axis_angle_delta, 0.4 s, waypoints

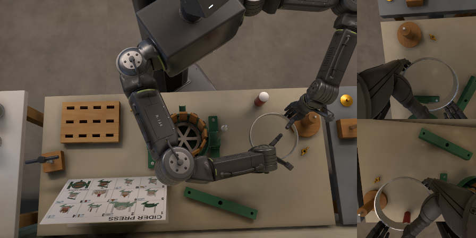R 487 65 944, -24 81 -53, 15 -51 -85, 81, tips 13 -31 89, 18 111 89, 3 113 90, -10 111 88, -26 106 69. L 466 155 944, 14 -84 -53, 9 -52 85, 81, tips 13 31 89, 18 -112 89, 3 -113 90, -10 -111 88, -26 -105 70. Base. Camera 419 -291 2048, -17 12 -98, 56 83 0

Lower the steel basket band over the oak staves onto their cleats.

right position: -0.8 0.6 9.0; rotation: 0.95 0.28 0.14 2.2; thumb: 0.0 0.0 0.0; index: -0.1 -1.1 0.7; middle: 0.1 -1.7 0.8; ring: 0.0 0.0 0.0; little: 0.0 0.0 0.0
left position: -0.6 -0.8 9.0; rotation: -0.96 -0.23 -0.17 2.0; thumb: 0.0 0.0 0.0; index: 0.0 1.3 0.8; middle: 0.1 1.6 0.7; ring: -0.1 0.0 -0.1; little: 0.0 -0.1 -0.1
base: 0.0 0.0 0.0
